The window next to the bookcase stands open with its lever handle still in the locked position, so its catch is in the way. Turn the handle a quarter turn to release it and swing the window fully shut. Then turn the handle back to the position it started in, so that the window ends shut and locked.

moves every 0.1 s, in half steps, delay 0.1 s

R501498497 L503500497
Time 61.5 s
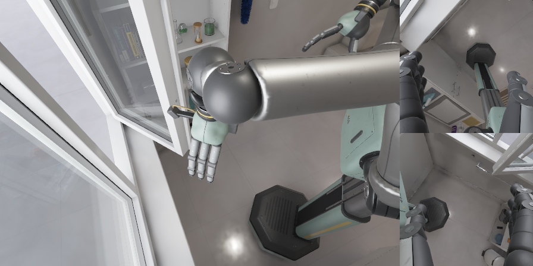C556 R609611396446574460423476559126t500425645i523574647m500574647r477574647e704599466 L509611310500600500538500592126t500576645i523426647m500426647r477426647e585552304

R494502502490500497500t500503500i500496500m500496500r500496500 L494508489491500499500t500496500i500504500m500504500r500504500
R482508510475502494500t500507500i500493500m500493500r500493500 L482520477478500497500t500492500i500508500m500508500r500508500e480514522
R463518523455504492500t500510500i500490500m500490500r500490500 L466538461462500494500t500490500i500510500m500510500r500510500e468528543
R448530533439510489500t500511500i500490500m500490500r500490500 L453554448444500490500t500489500i500510500m500510500r500510500e447550569
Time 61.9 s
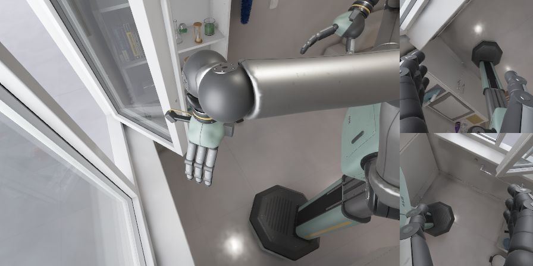C556 R605612398448567447423490563118t500431646i523567647m500567647r477567647e699608472 L506615304502599485538513591118t500569645i523434647m500434647r477434647e581555308

R437538538430518486500t500509499i500490499m500490499r500490499 L445566443429500484500t500491500i500510500m500510500r500510500e426582586
R433544538424526481500t500507499i500489499m500489499r500489499 L441574433419498479500t500492500i500511500m500511500r500511500e409612588
R431544534426532474500t500506500i500489500m500489500r500489500 L445576424415496478500t500494500i500511500m500511500r500511500
R431542528430536467500t500506500i500489500m500489500r500489500 L449574418414492483500t500494500i500511500m500511500r500511500
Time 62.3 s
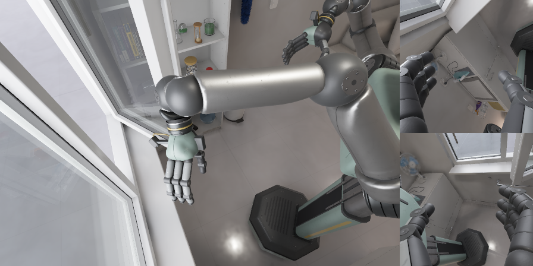C556 R590621407445539427437538568096t500440645i523554646m500554646r477554646e687642478 L493630290517574435542554573096t500559646i523446647m500446647r477446647e563577325

R431540521435538459500t500507500i500489500m500489500r500489500 L454572414415492491500t500494500i500511500m500511500r500511500
R431538519439536451500t500508500i500488500m500488500r500488500 L457570417417494499500t500493499i500511500m500511500r500511500
R429534520444532447500t500509500i500488500m500488500r500488500 L461562429424500507500t500492499i500512500m500512500r500512500
R427530521448528448500t500510500i500488500m500488500r500488500 L463554441434510512500t500491500i500512500m500512500r500512500e463658498
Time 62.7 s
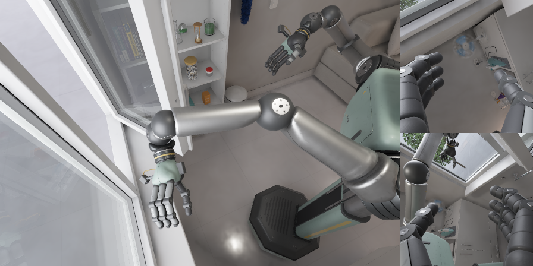C556 R573629412437526427475583551075t500447645i523540647m500540647r477540647e683651477 L483643273523524406541585532076t500552645i523459647m500459647r477459647e549613333

R429526516454524450500t500510500i500488500m500488500r500488500e457486510 L469542458449516511500t500490500i500512500m500512500r500512500e482634496
R434522512459522455500t500510500i500490500m500490500r500490500e431510509 L475532470465518510500t500490500i500511500m500511500r500511500e499610503
R429518507462520452500t500510500i500495500m500495500r500495500e401532502 L480522479473522509500t500490500i500505500m500505500r500505500e510606505
R417516503462522443500t500510500i500496500m500496500r500496500e368532496 L482518485479524505500t500490500i500505500m500505500r500505500e522606507
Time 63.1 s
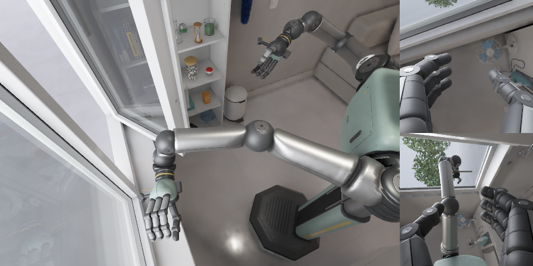C556 R557634416435527429516596521053t500458645i523529647m500529647r477529647e670653478 L477650267510496401536593500054t500542645i523471647m500471647r477471647e548639333

R399514496461522435500t500511500e347514486 L482518489482524504500t500489500e533606510
R387510490463526428500t500511500e334486478 L480518492482528504500t500488500e540614505
R385502486468528424500t500505499i500496500m500496500r500496500e335458469 L480516496484532503500t500495499i500503499m500503499r500503499e549616494
R387496485472532423500t500501499i500499500m500499500r500499500e354420467 L482516504488540502500t500499500i500500499m500500499r500500499e558624484
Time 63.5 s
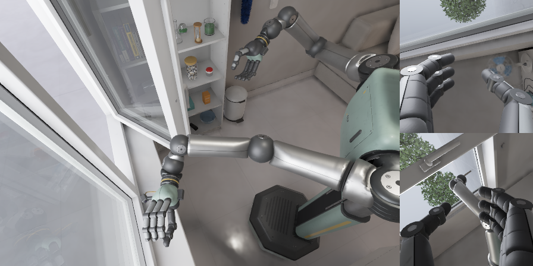C556 R533637415440540431564576489040t500469645i523526647m500526647r477526647e636651474 L472654266490484402532593481040t500531645i523474647m500474647r477474647e557664334

R393492490475536426500t500503500e385388467 L487516511489544499500t500498500e565622474
R400490498476544428500t500503500i500501500m500501500r500501500e405376463 L493520523492548496500t500495499i500501500m500501500r500501500e572618463
R410490503478548434500i500501500m500501500r500501500e416378450 L496524533498550494500t500489498i500504500m500504500r500504500e571604453
R421490504481546443500e429392446 L498526539504548492500t500499500i500499501m500499501r500499501e563586449
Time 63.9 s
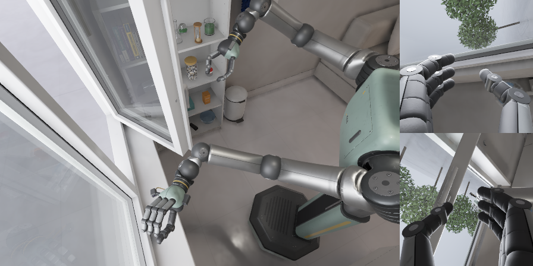C556 R511637414448558438585529456037t500471645i523526647m500526647r477526647e615627466 L468659272457480412525591468035t500528644i523475646m500475646r477475646e573689327

R436488503485542455500e443410443 L502526537506542492500t500501500e552564453
R452490502489534468500e458434451 L504524530506532492500e540542468
R470492500491524480500e471456463 L505516520504522492500i500499500m500499500r500499500
R487496500495514491500 L503506509
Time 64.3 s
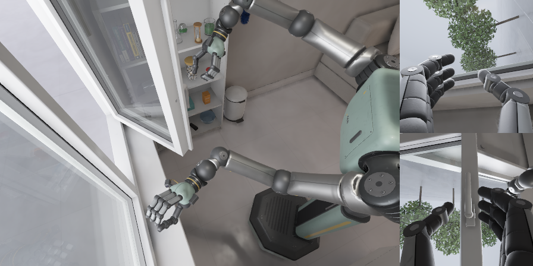C556 R500635415450567444576502434037t500471645i523526647m500526647r477526647e606612457 L468665279435487425522591466037t500528644i523474647m500474647r477474647e583700320

L503500503502502499500
R504498501500500500500
R504498499
L503498495500500500500
